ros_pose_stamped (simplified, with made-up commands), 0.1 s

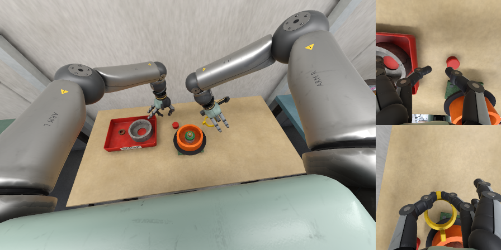R 538 -230 165, 12 -46 -88, -97 -23 -2, 2, tips 0 -10 143, 23 77 145, 0 10 146, -23 79 144. L 640 65 113, -1 0 -100, 0 -100 0, 28, tips 0 24 145, 23 -102 129, 0 -22 147, -23 -101 131. Base. Head -7 56. Camera 127 -10 739, 55 -7 -83, -13 -99 0
right_pose: {position: {x: 0.5380, y: -0.2302, z: 0.1652}, orientation: {x: 0.758, y: -0.605, z: 0.197, w: 0.145}}
right_gripper: {position: 0.0024}
right_thumb: {thumb_x: 0.0000, thumb_y: -0.0102, thumb_z: 0.1435}
right_index: {index_x: 0.0230, index_y: 0.0773, index_z: 0.1451}
right_middle: {middle_x: 0.0000, middle_y: 0.0099, middle_z: 0.1458}
right_ring: {ring_x: -0.0230, ring_y: 0.0788, ring_z: 0.1444}
left_pose: {position: {x: 0.6400, y: 0.0652, z: 0.1131}, orientation: {x: 1.000, y: 0.000, z: -0.003, w: 0.001}}
left_gripper: {position: 0.0276}
left_thumb: {thumb_x: 0.0000, thumb_y: 0.0236, thumb_z: 0.1448}
left_index: {index_x: 0.0230, index_y: -0.1023, index_z: 0.1291}
left_middle: {middle_x: 0.0000, middle_y: -0.0216, middle_z: 0.1467}
left_ring: {ring_x: -0.0230, ring_y: -0.1006, ring_z: 0.1311}
base: {forward: 0.0000, left: 0.0000, turn_left: 0.000}
head: {pan: -0.130, tilt: 0.979}

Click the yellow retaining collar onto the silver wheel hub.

right_pose: {position: {x: 0.5120, y: -0.1859, z: 0.1816}, orientation: {x: 0.735, y: -0.634, z: 0.187, w: 0.155}}
right_gripper: {position: 0.0000}
right_thumb: {thumb_x: 0.0000, thumb_y: 0.0229, thumb_z: 0.1199}
right_index: {index_x: 0.0230, index_y: 0.0772, index_z: 0.1452}
right_middle: {middle_x: 0.0000, middle_y: -0.0388, middle_z: 0.1036}
right_ring: {ring_x: -0.0230, ring_y: 0.0784, ring_z: 0.1446}
left_pose: {position: {x: 0.6401, y: 0.0656, z: 0.1130}, orientation: {x: 1.000, y: 0.000, z: -0.002, w: 0.001}}
left_gripper: {position: 0.0278}
left_thumb: {thumb_x: 0.0000, thumb_y: 0.0237, thumb_z: 0.1449}
left_index: {index_x: 0.0230, index_y: -0.1018, index_z: 0.1295}
left_middle: {middle_x: 0.0000, middle_y: -0.0221, middle_z: 0.1465}
left_ring: {ring_x: -0.0230, ring_y: -0.1037, ring_z: 0.1279}
base: {forward: -0.0001, left: -0.0001, turn_left: 0.000}
head: {pan: -0.132, tilt: 0.977}
